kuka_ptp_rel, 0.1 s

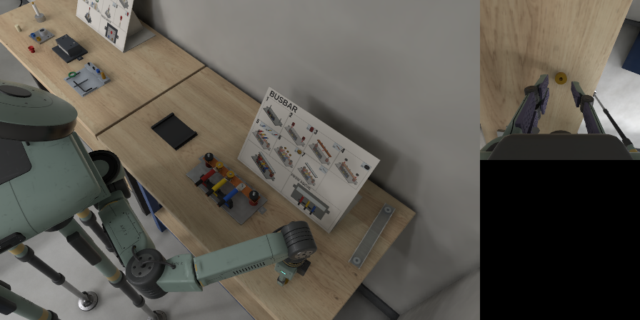R joints 97 103 -81 74 -79 103 -131, 533 -504 61, -1 1 -100, -93 -36 0, 41. Torso joints 578. Base. Camera 241 -697 1086, 33 47 -82, 82 -57 0

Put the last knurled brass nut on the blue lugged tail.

PTP_REL {A1 -0.02, A2 -0.35, A3 -0.29, A4 0.12, A5 -0.24, A6 -0.35, A7 0.02}
